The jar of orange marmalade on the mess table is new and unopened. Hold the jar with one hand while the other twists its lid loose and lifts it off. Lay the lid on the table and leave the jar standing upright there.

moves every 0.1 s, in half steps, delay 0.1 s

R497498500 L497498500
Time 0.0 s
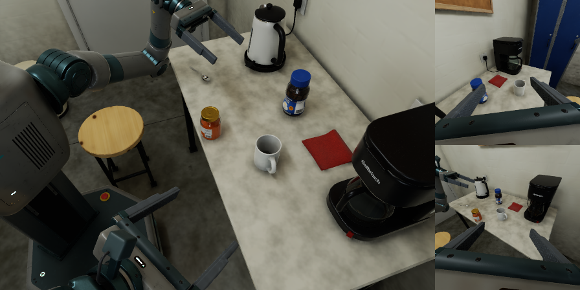C552 R487619300551553568573515433128e408651231 L502626432572538442441490420128e428678493

R492506512496500502500 L493500499507502501500
R485518532489500506500 L486506498517506502500
R475534558480498514500 L477512496531512504500
R465548581473498519500 L469520496544518505500
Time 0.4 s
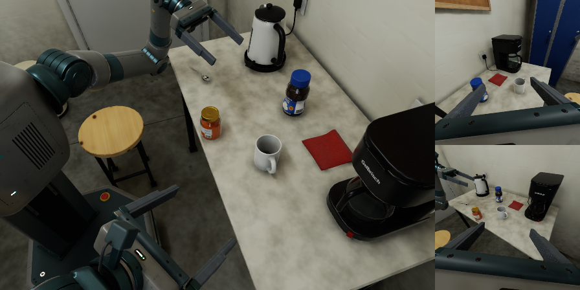C552 R486621303549557566573515433128e409650231 L501627432570542443439494421128e428676494

R459558600467498522500 L463526496554526505500
R455566607466498520500 L457530497561532506495
R457566612470496519500 L453532496567540506500
R460566611475496516500 L450532496570546506496
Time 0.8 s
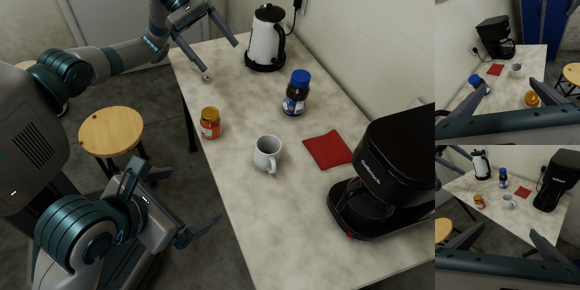C552 R479631321541574554572510431128e416644237 L495632432560562449428516433123e429666499

R463564614484496509500e545494564 L450532493570554503500
R464562615490496505500e539506564 L449534492567562500495
R467562618494496500500 L450534493562572494500
R470564618499496499500 L453534490553578486495e500476506
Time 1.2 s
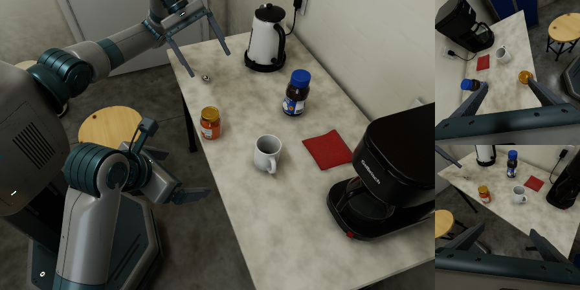C552 R473642340536581547573507432128e424642248 L487638431545581462411535471114e433651503

R473566618500496497500 L458532490547582477500e493498505
R476566618500496497500 L465530488541584472495e482510508
R478568617498496496500 L469528486536584468500e479514505
R484568617498494496500 L475528486535586470497e479518505
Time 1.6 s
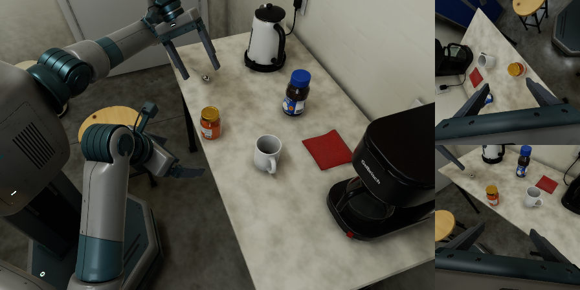C552 R469654361535581547574506433128e429648261 L480644429539586466416548527104e433649504

R490572617500494494500 L479526487534586468500e484524499
R498574613501494493500 L485526487534586468500e489522498
R506574610510494485500 L491524486532582467500e487518499
R519572605521494476500 L495522488529578470500e489516501
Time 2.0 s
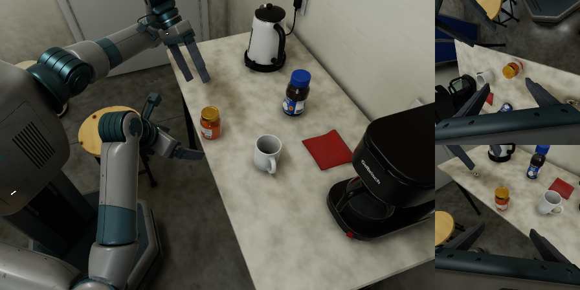C552 R468667381537580547577503436128e432655275 L477649427537586464452550572101e430652504

R523562588525494474500 L497516489525566474500
R524548567520496478500 L498510490520552480497
R518530537512498487500 L500506494512534487497
R509514516
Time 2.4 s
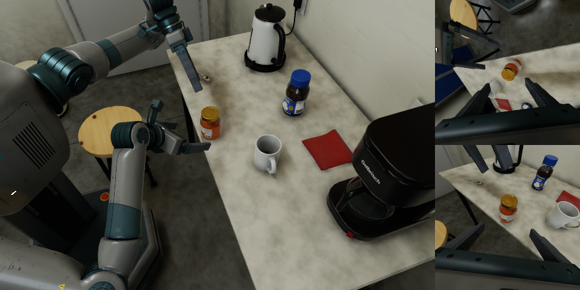C552 R472678396545569557579500439128e429669283 L477652425535586463491542590098e428654504

hold
L496498499501500499500
R499498499
hold
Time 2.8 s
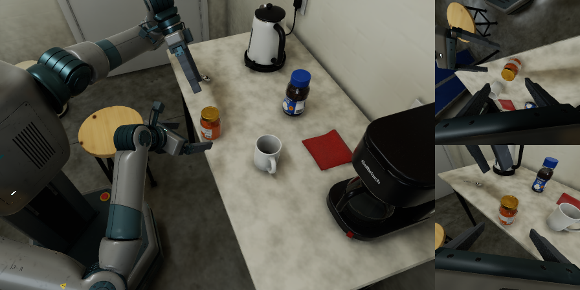C552 R473679398545567559579500439128e428671283 L477653425535586463496541591098e428655504

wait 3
L496496499
R497496497 L496494499
hold
hold
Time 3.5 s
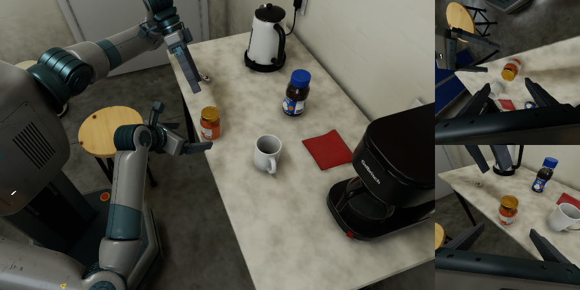C552 R473679398545567559579500439128e428672284 L477653425535586463496541591098e428655504

hold
R502500507504500496500 L504502493504504501500
R508506518509498492500 L510506485510510504497
R522516536515498489500 L518514476519518506500
R533524551519500485500 L522520472526524507500
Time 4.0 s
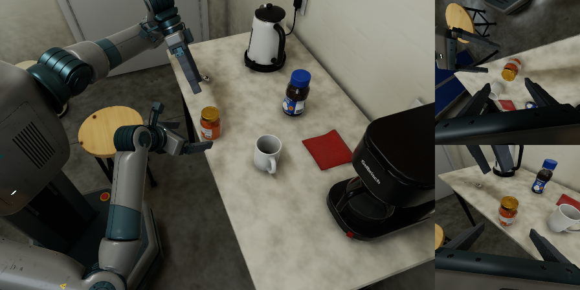C552 R473679399547565560579500439128e427673284 L478653424534587464497539592095e430652504

R542532561522500482500 L527524470530528508500
R545538567523500480500 L524528473530532511496
R548540567520500483500 L521530476530534511500
R545538564516500488500 L517532478529534512500
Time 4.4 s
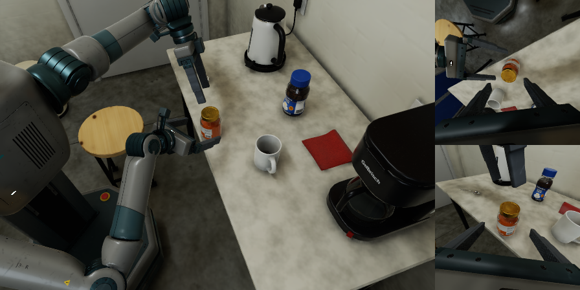C552 R480685408551553567579500439128e422682288 L483657419524594475511523597091e437635504

R537530552509500492500 L513534482528534514500
R528524538 L509534487526534515496
R518514524503500497500 L504536493524534516500
R512510516501500499460 L501534496521532516500
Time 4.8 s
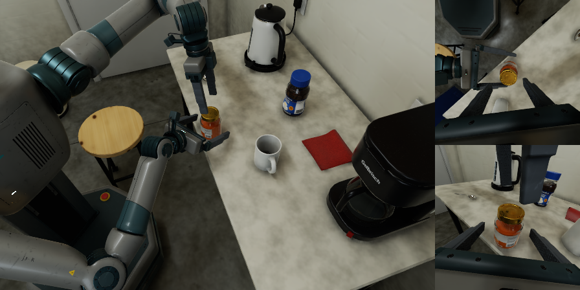C552 R487691418554546571580500439128e420687296 L486664416511599488529508595087e445616500

R505504510501500499460 L499530499518526513500
R500500506500500500460 L497522500515520510500
R497498500500500500460
R499496499500500500460 L496502499503506503500
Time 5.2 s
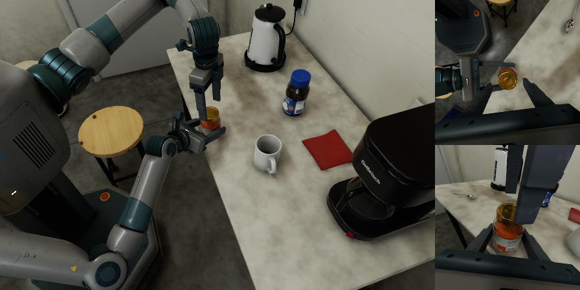C552 R489693420554545571580500439073e419688298 L486670416501600499545501589087e451606494

R499496499500500500490
R499496499500500500490 L497498500
R499496499500500500490
hold
hold
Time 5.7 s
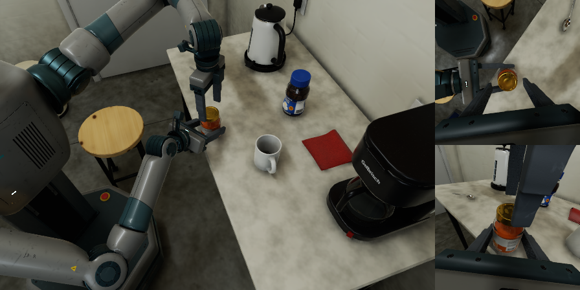C552 R489693420554545571580500440071e420688298 L486670416500600500547500588087e452605493

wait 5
R497494500 L496508499
L496518499
L496526499
L497526500
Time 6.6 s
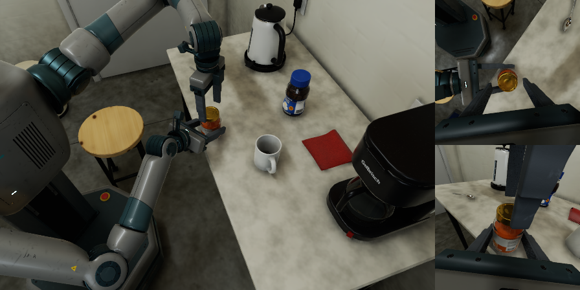C552 R489693420554546571580500439071e420687299 L486672416499600500547500588087e452605493

L497520500
L497514500
hold
R497496497
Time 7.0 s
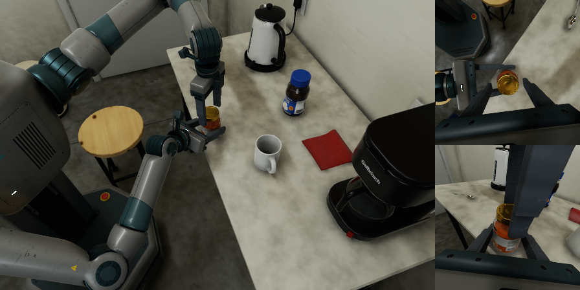C552 R489693420554546571580500439071e420687299 L486676416499600500547500588087e452607494

L499498499501500499500
L499498499501500499460
L499498499501500499460
L497498500500500500460
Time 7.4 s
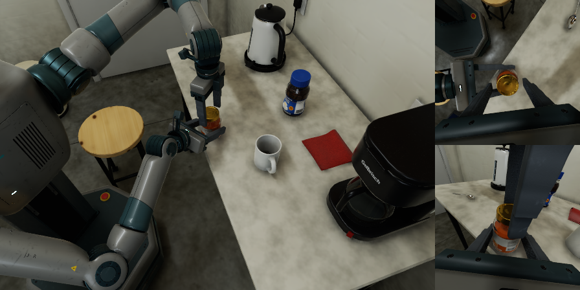C552 R489693420554546571580500439071e420687298 L486676416500600500547500588072e452607493

L497498500499500499490
L497498500499498499490
L496498499500488500490
L497498497500474500500e503506500
